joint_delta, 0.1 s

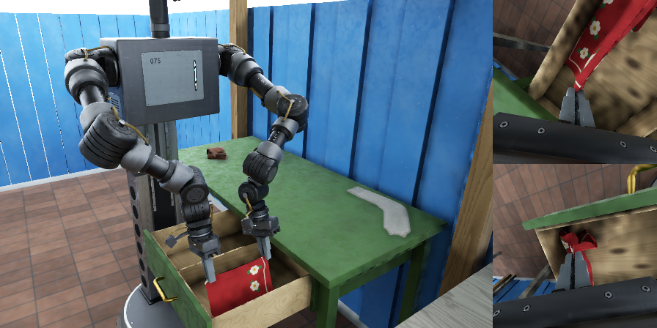R joints 73 13 -122 86 -47 -31 76, 520 -121 786, 30 1 -95, -95 9 -30, 3. L joints 70 5 -115 76 -54 -29 87, 535 71 785, 29 2 -96, -91 -30 -28, 4. Torso joints 840. Base. Camera 1234 -535 1448, -74 56 -36, 60 80 0

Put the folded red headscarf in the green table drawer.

R462489489507501458516501 L468499481518513463528496 B500500500
